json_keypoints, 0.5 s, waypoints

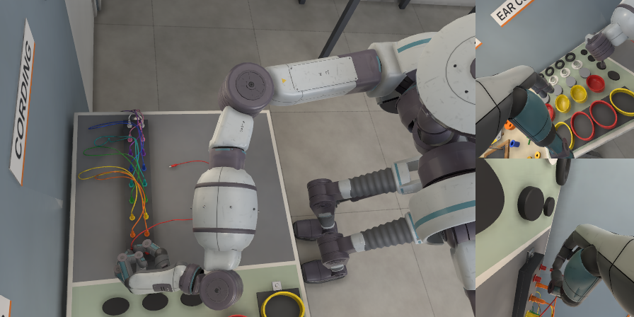R 838 163 56, 41 -84 -37, 90 43 1, 0, tips 24 48 133, 28 68 136, 9 56 79. L 435 518 252, 0 0 -100, -100 0 0, 119, tips 21 14 152, 30 -130 154, 6 -130 154. Base. Camera 805 437 1068, -22 -44 -87, -98 11 19
{"right": {"points": [789.7, 263.4, 100.7, 829.3, 158.8, 56.0, 847.4, 167.5, 56.2], "thumb": [24.4, 47.6, 133.2], "index": [27.8, 68.0, 135.7], "middle": [8.8, 55.7, 79.5]}, "left": {"points": [435.1, 517.8, 372.5, 365.6, 517.8, 252.5, 504.6, 517.8, 252.5], "thumb": [21.4, 13.6, 151.9], "index": [29.9, -129.6, 153.6], "middle": [5.8, -130.1, 154.5]}, "base": [0.0, 0.0, 0.000]}

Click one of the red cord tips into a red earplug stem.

{"right": {"points": [788.0, 261.2, 96.6, 828.6, 157.2, 51.5, 846.6, 165.9, 52.2], "thumb": [25.2, 50.6, 132.2], "index": [28.4, 64.8, 133.7], "middle": [8.6, 55.8, 79.8]}, "base": [-0.1, -0.1, 0.000]}
